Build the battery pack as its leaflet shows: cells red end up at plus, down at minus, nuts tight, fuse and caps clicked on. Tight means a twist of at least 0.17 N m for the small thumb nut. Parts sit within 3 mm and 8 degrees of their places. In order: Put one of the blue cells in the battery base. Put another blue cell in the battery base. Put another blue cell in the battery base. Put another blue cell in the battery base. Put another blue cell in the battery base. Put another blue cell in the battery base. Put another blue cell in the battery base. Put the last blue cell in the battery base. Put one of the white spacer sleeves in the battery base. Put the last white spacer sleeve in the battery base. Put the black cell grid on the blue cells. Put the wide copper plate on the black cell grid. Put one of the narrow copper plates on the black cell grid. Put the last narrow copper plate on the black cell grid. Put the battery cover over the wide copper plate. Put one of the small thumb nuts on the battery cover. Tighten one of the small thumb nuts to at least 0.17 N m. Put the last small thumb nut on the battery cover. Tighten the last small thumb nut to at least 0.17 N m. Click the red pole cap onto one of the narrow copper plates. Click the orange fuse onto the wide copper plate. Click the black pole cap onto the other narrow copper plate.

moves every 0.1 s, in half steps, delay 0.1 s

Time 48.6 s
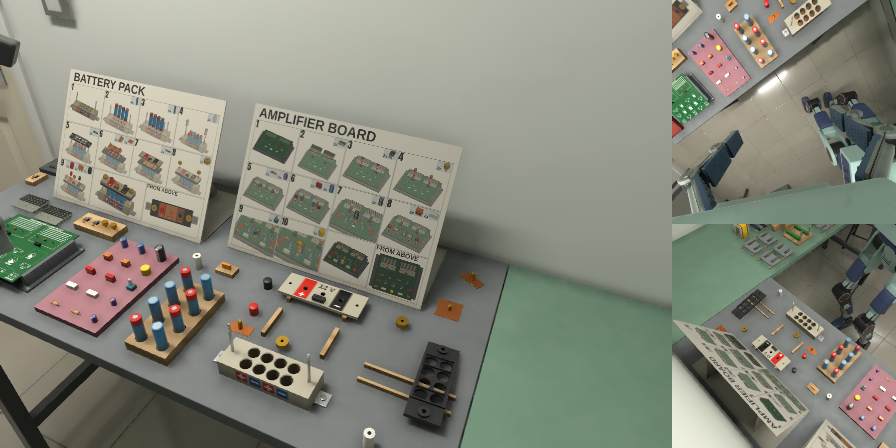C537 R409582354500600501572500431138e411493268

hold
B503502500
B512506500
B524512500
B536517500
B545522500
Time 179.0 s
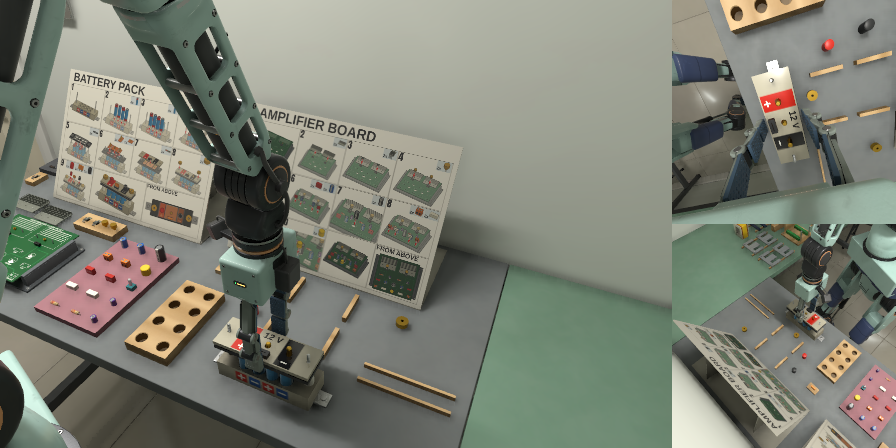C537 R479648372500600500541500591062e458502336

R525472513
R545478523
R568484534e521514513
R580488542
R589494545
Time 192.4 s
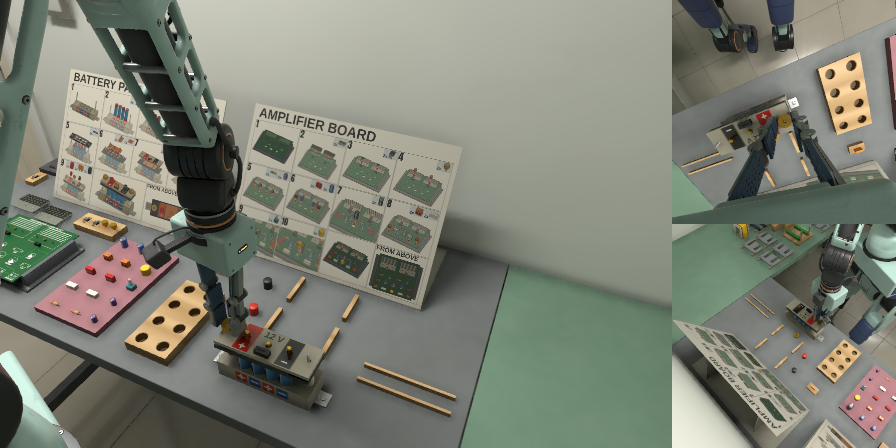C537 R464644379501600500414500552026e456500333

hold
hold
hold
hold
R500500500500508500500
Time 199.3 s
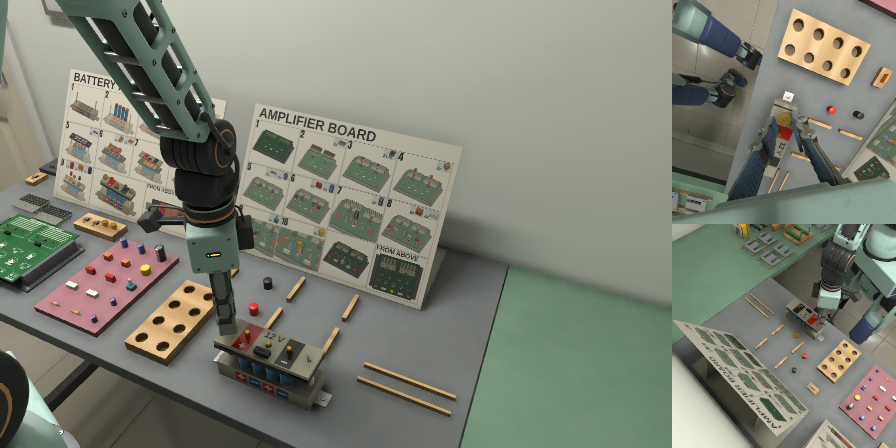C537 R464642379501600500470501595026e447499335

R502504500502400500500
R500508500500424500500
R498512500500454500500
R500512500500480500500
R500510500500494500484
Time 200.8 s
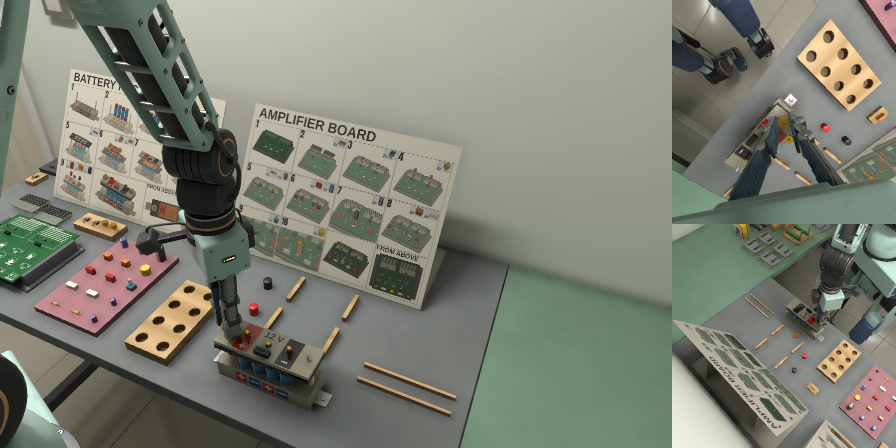C537 R463645379500600500454500589020e451500336

R502500498498614498500
R502500498498614498500
R502500498498612498500
R502500498498612500500
R502500496498612500500
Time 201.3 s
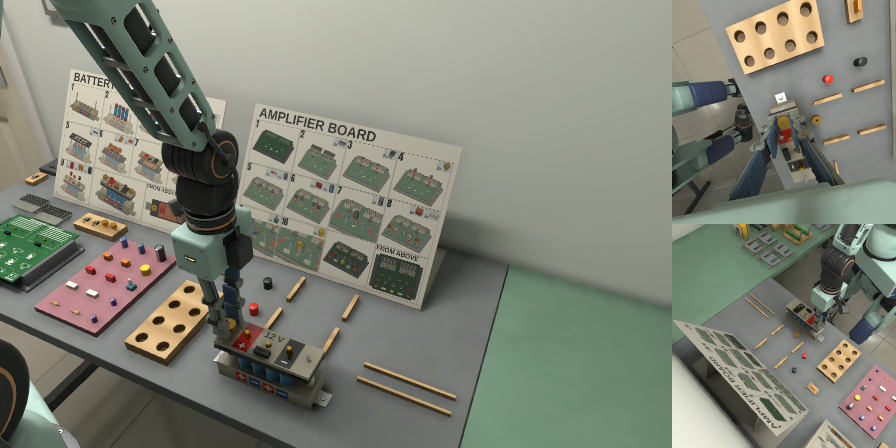C537 R463645380500600500555500583020e444500339

R502500496498614500500e465504514
R502500496498612498500
R500500496498612498500
R500500496498614500500
R500500496498610500500
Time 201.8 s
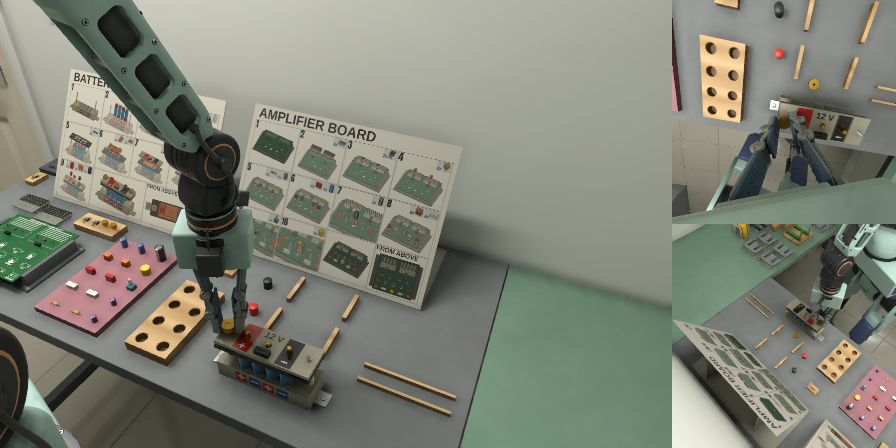C537 R463645380500600500600500493020e436501342

R500500496498612500500
R500500496500612500500
R500500496500614498500
R500498498498612500500e457512518
R500498498498614500500
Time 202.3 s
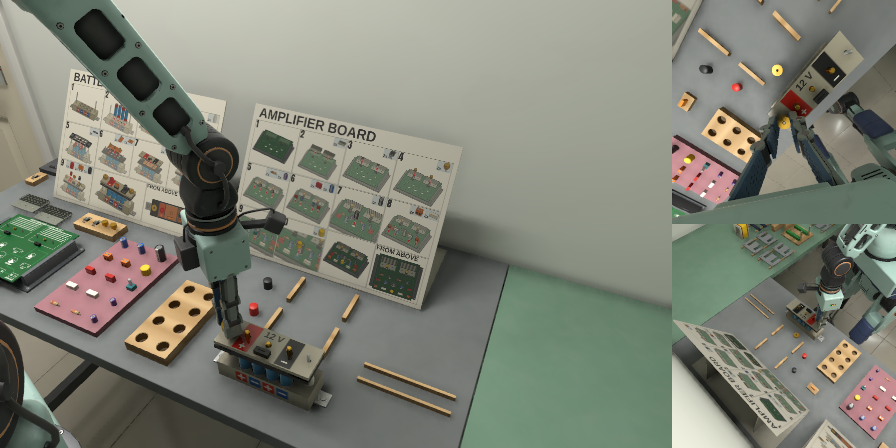C537 R464645380500600501543501410020e429502345

R498498498500614498500
R498498498500612498500
R500498498500612500500
R500498498500612500500
R500498500500612498500e449526521
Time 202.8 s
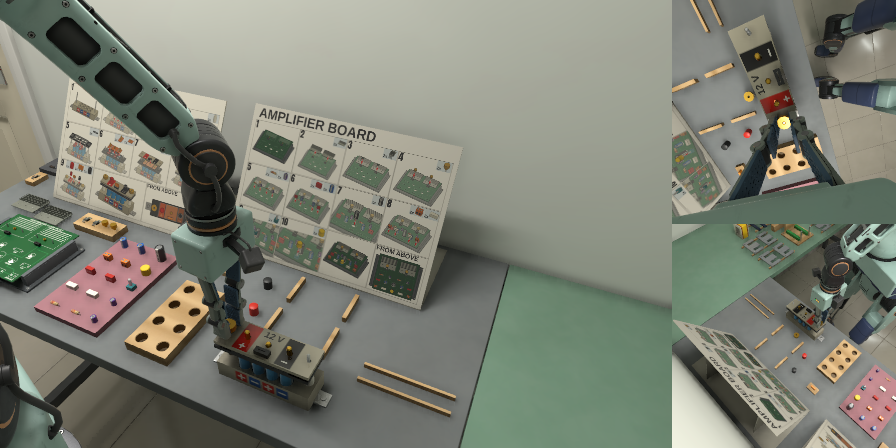C537 R463645379500600501442501419020e418506350

R500498500500610498500
R500498500500584498500
R500498500500540500500
hold
hold
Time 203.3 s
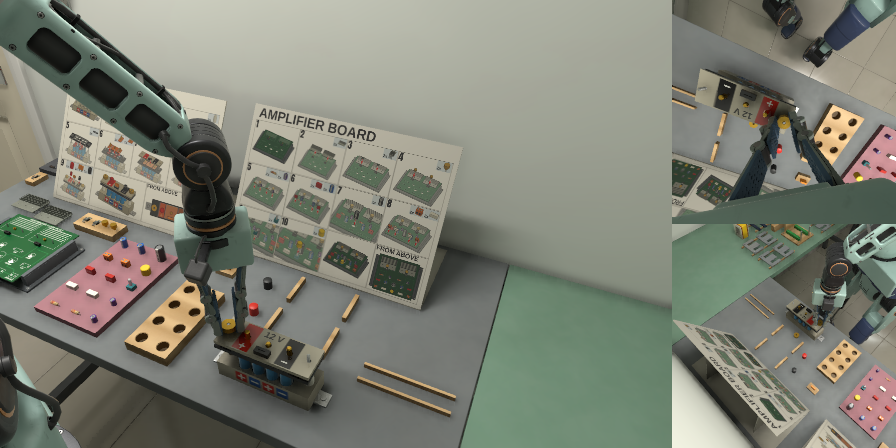C537 R463645379500600501403500477020e408512354

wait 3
R500496500
hold
hold
R500496500500500500510
R500496500500500500506
hold
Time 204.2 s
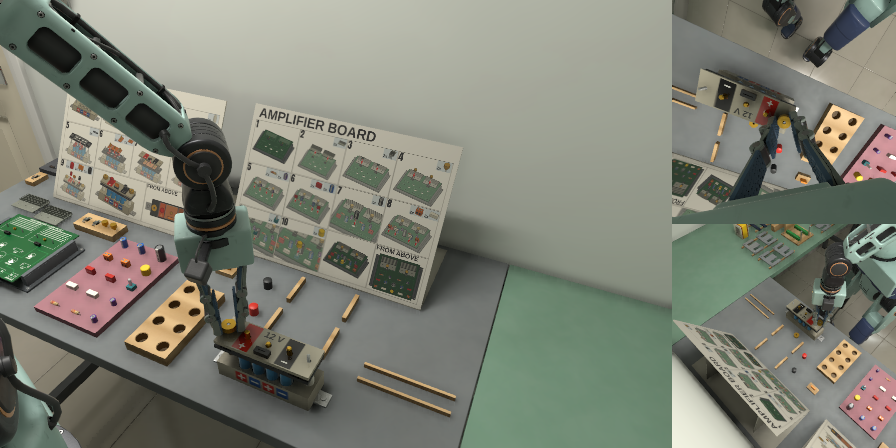C537 R463645379500600501403500476026e408511354

hold
R500496500500492498500
R500484500500478498500
R500482500500450500500
R500492500498414502500e529478482
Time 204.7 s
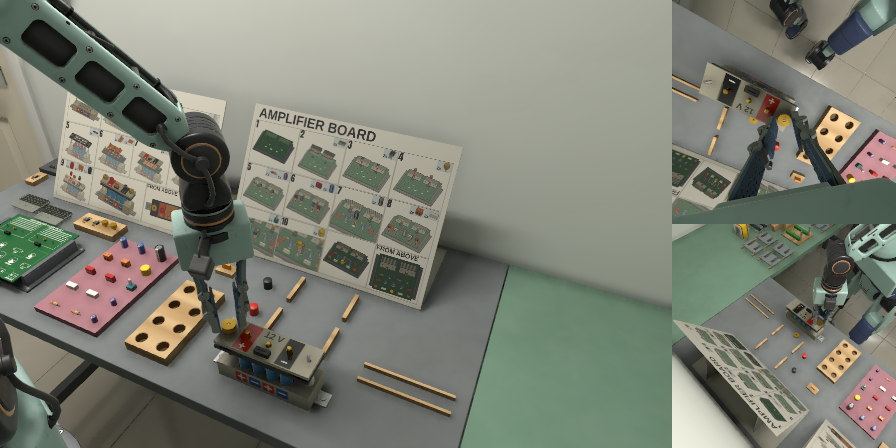C537 R463643379501600501407501464026e408510352

R500500500498394502500e537480484
R500500500500390500500
R500498498500386500500
R500500498500386502500
R500500500500388502500
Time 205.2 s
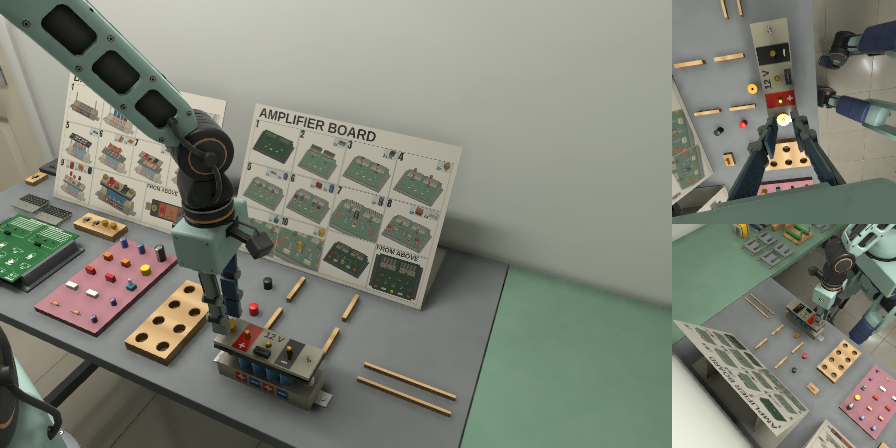C537 R463642379500600501480501402026e419504346

R502500502500386500500e531490488
R500500500500386500500
R500500500498388500500
R500500500500388500500
R500500500500386502500
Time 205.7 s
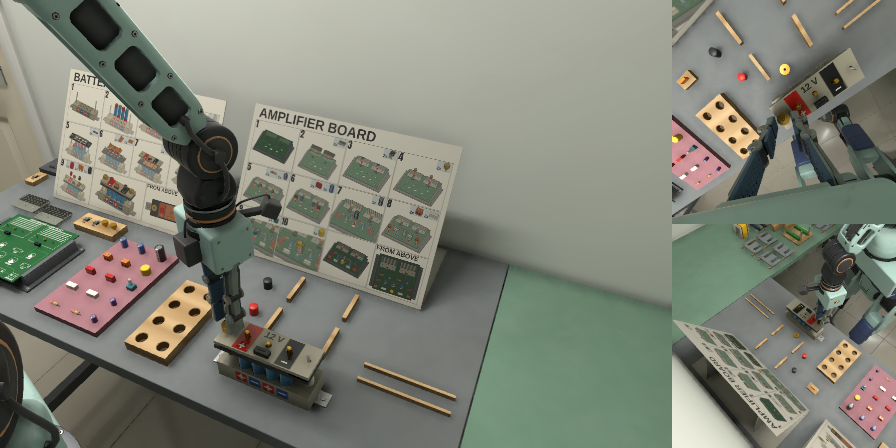C537 R464642379500600500576500435026e428501343

R500500498500386502500
R500500500500386500500
R500500500500386500500e520496493
R500500500500388500500
R500500500500388500500
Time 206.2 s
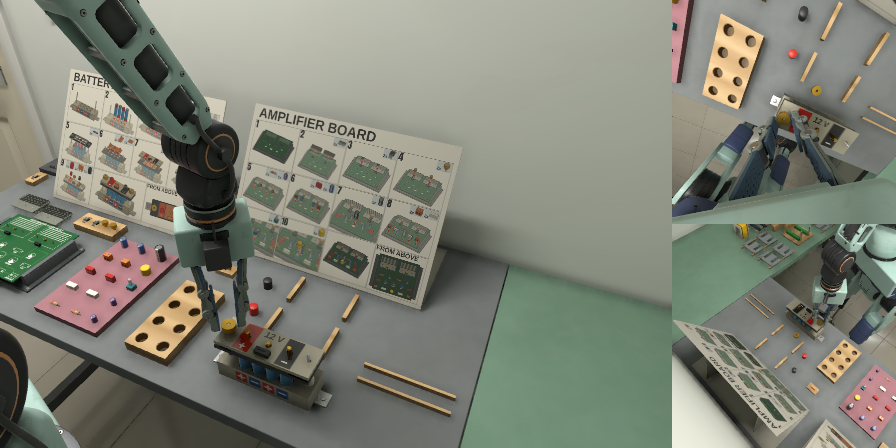C537 R464642379500600500593500537026e436499339

R500500500500388500500
R500500500500388500500
R500500500500388500500
R500500500500386502500e520500491
R500500500500386502500
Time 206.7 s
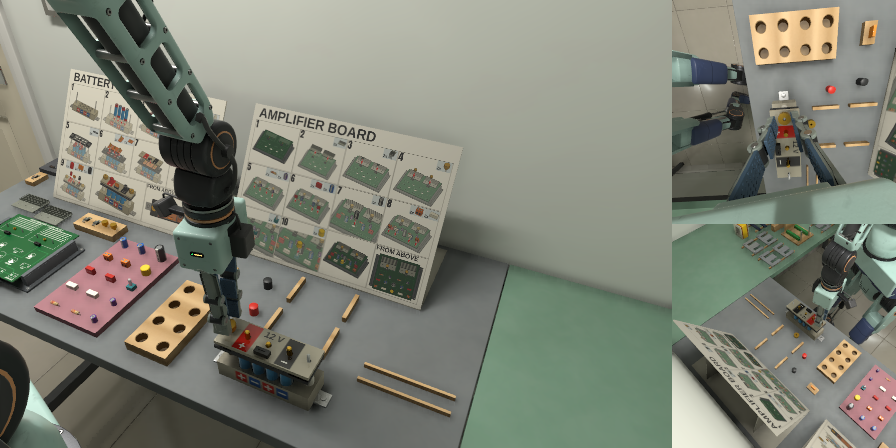C537 R464642379501600500512500599026e443499336

R500500500500388500500
R500500500500386500500
R500502500500398500500
R500508500500422502500
R500512500500452502500
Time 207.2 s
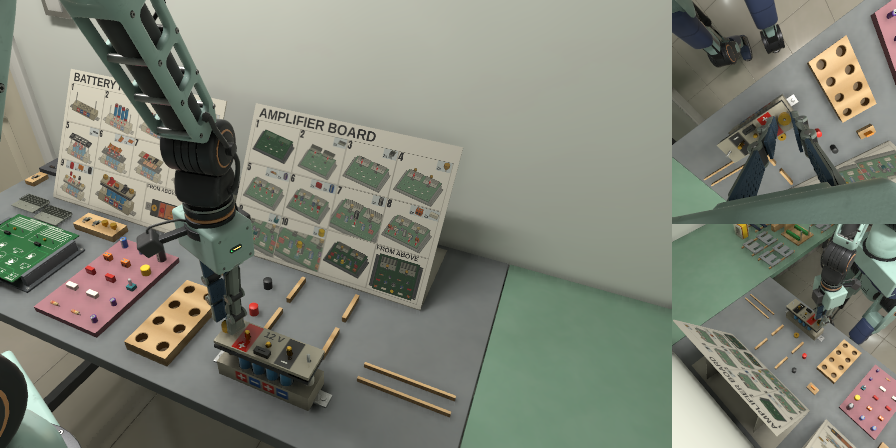C537 R464642379501600500423501564026e449499334

R500512500502480500500
R500508500502496500484e510504501
R500504498e510502499
hold
hold
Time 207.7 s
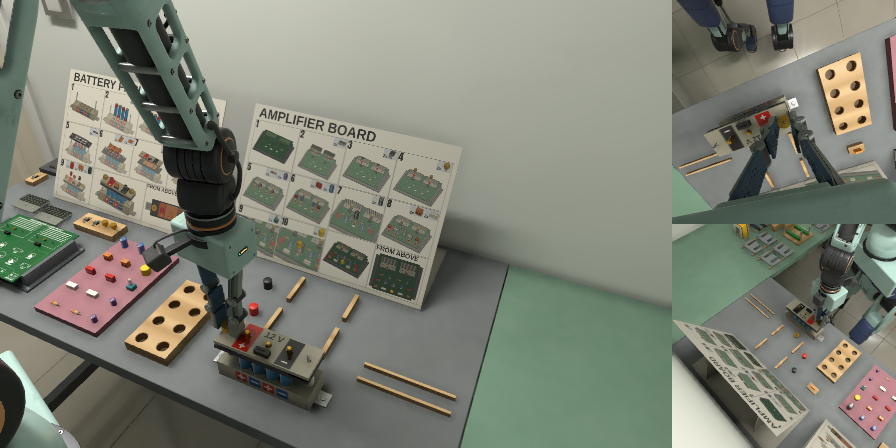C537 R464645379500600501414500552020e453500334

hold
hold
R500500500498526500500
R500502498498570500500
R500502498498602498500
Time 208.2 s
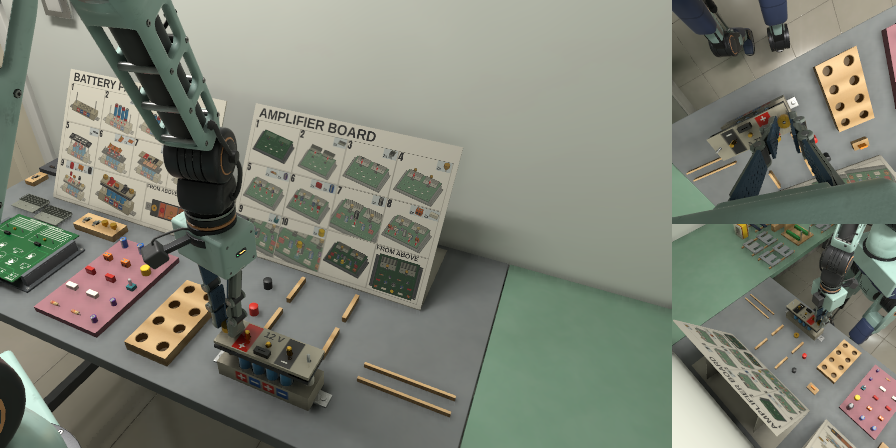C537 R464645379500600500423500564020e453500335

R502502498498612498500
R502502498498614498500
R502502498498612500500
R502502498498612500500
R502502498498614498500e467502516
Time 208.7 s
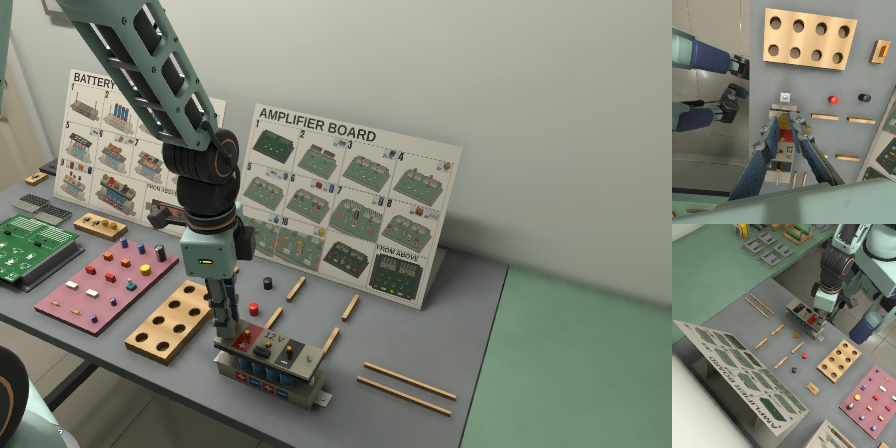C537 R463645380500600500516500599020e447500338

R502502498498614498500
R502502498498614498500
R502502496498612498500
R502502496498614500500
R500502496498612500500e467506516
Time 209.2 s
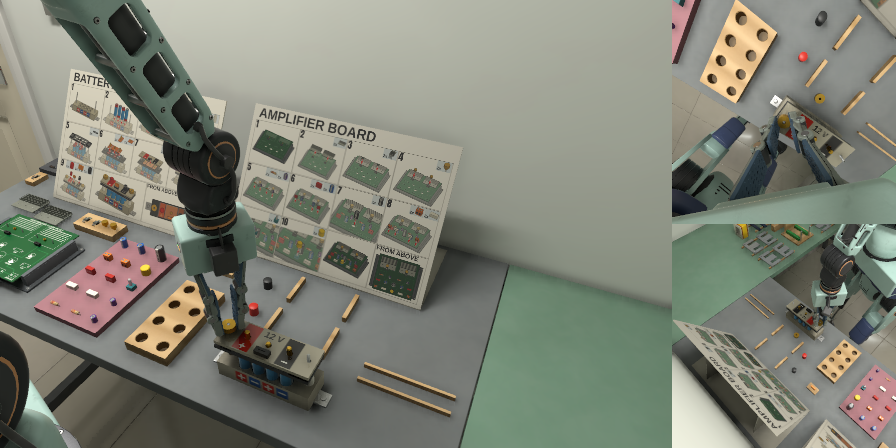C537 R463645380500600500594500534020e439500341

R500500496498612498500
R500500496498612498500
R500500496500614500500
R500500496500614500500
R500500498498614500500
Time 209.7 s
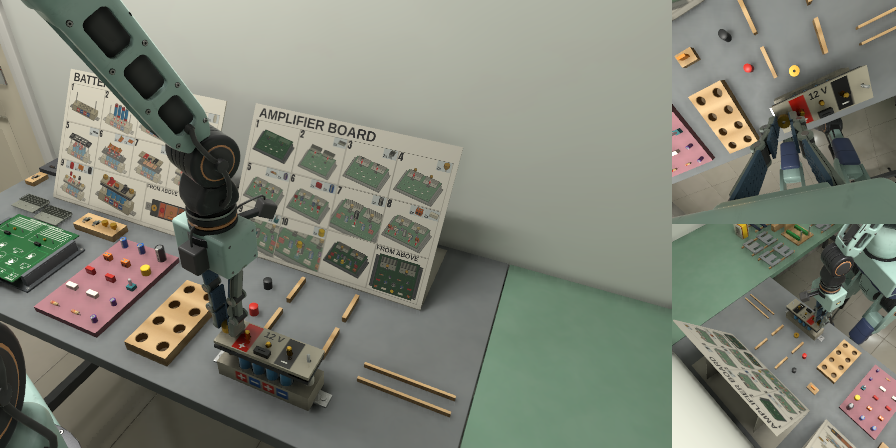C537 R463645380499600501576501435020e431502344

R500500498498614500500e457512520
R500500498500614498500
R500500498500614498500
R500500498500612498500
R500500498500612500500
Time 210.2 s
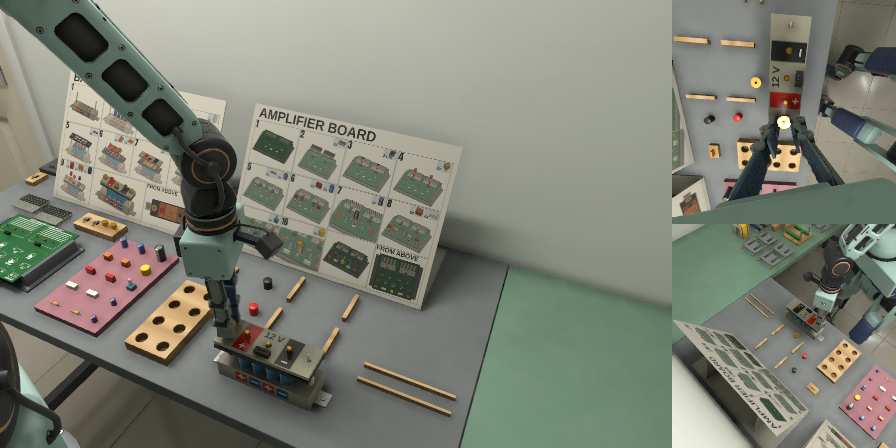C537 R463645380500600501480501402020e422505348

R500500500500612500500e451524521
R500500500498610498500
R500500500498612498500
R500500500500586498500
R500500500500542498500
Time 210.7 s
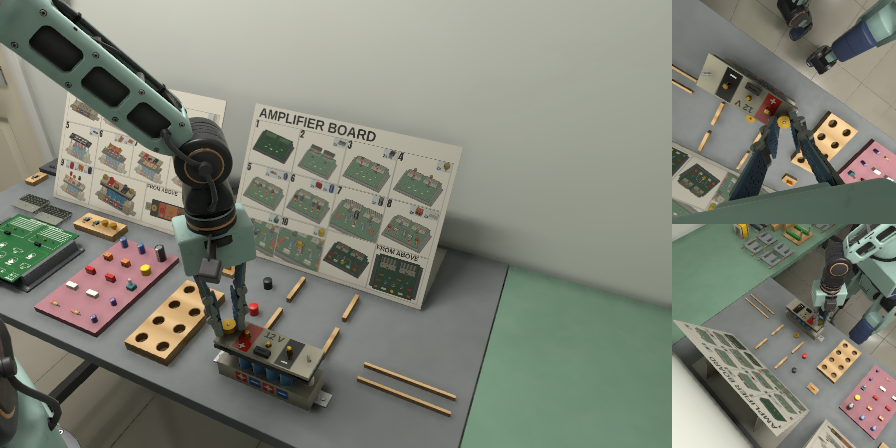C537 R463645379500600500406500467020e409511353

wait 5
R500502500
hold
hold
R500502500500500500510
R500502500500500500506
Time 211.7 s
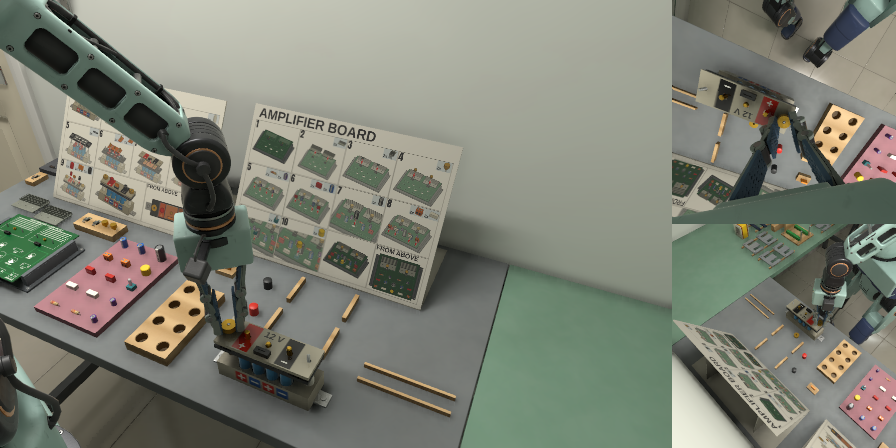C537 R463645379500600500403500477020e407512354

hold
hold
R500494500500492500500
R500484500500476500500
R500482500500448500500
